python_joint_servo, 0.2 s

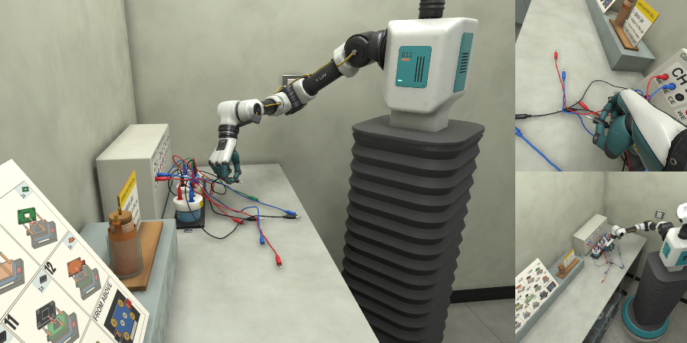R joints -8 57 110 66 -64 6, 393 -384 104, -18 17 -97, 96 24 -14, 0, tips 18 34 107, 19 55 109, 6 45 63, -10 43 56, -22 42 51. Torso joints 452. Base. Camera 1129 409 512, -69 -65 -33, -68 73 0
arm.servo_j([-0.133, 1.000, 1.925, 1.148, -1.113, 0.100])
arm.gripper.move(0.000)
arm.move_thumb(0.018, 0.034, 0.107)
arm.move_index(0.019, 0.055, 0.109)
arm.move_middle(0.006, 0.045, 0.063)
arm.move_ring(-0.010, 0.043, 0.056)
arm.move_little(-0.022, 0.042, 0.051)
torso.move(0.452)
base.move(0.000, 0.000, 0.000)

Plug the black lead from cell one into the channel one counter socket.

arm.servo_j([-0.070, 0.975, 1.933, 1.052, -1.232, 0.386])
arm.move_thumb(0.019, 0.049, 0.099)
arm.move_index(0.022, 0.041, 0.100)
arm.move_middle(0.006, 0.046, 0.062)
arm.move_ring(-0.011, 0.042, 0.056)
arm.move_little(-0.022, 0.042, 0.050)
